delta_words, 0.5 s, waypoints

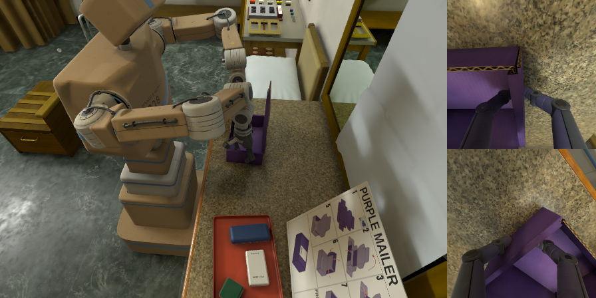R 75 755 633, 6 100 5, -56 -1 83, 33, tips 0 -25 145, 0 24 144. L 111 765 838, 25 97 -7, 15 3 99, 2, tips 0 9 143, 0 -10 144. Base. Camera 785, 0 75 66, 100 0 0

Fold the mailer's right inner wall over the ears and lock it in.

R right 2 down 1 near 2 tipaway 2 cw 14 tipright 4 close 24t500525492i500471490 L down 1 close 2t500476485i500534478 B500500500
